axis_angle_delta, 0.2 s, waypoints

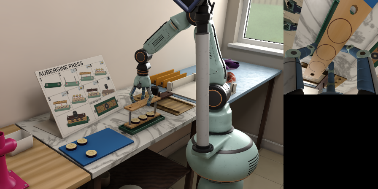R 351 89 122, 0 0 -100, 100 1 0, 64, tips 0 -47 147, 31 19 146, -31 19 146. Base. Camera -595 1218 721, 60 -72 -36, -75 -65 5

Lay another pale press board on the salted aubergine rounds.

position: 0.1 -0.1 0.1; rotation: 0.67 -0.10 0.73 0.5; gripper: 4.8; thumb: 0.0 1.6 -0.3; index: -0.2 -1.0 -0.2; middle: 0.2 -1.0 -0.2
base: 0.0 0.0 0.0
